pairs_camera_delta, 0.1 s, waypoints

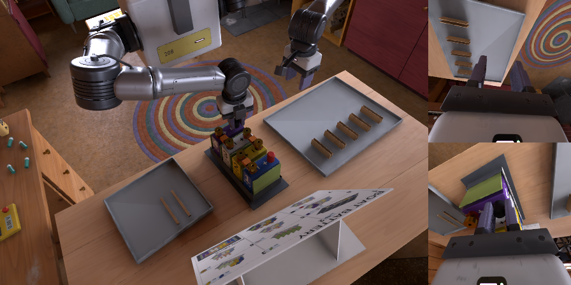R 67 -67 875, 10 60 79, 94 -32 12, 21. L 254 -191 863, 10 61 79, -56 -62 55, 47. Base. Camera 799, -10 -61 -79

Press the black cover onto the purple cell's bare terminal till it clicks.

R: position x=+1 y=+8 z=+10 rotation rx=+0.1 ry=-0.1 rz=+0.2 grip=-21 | L: position x=+0 y=+0 z=+0 rotation rx=-0.1 ry=+0.0 rz=+0.0 | base forward=+0 left=+0 turn_left=+0.0
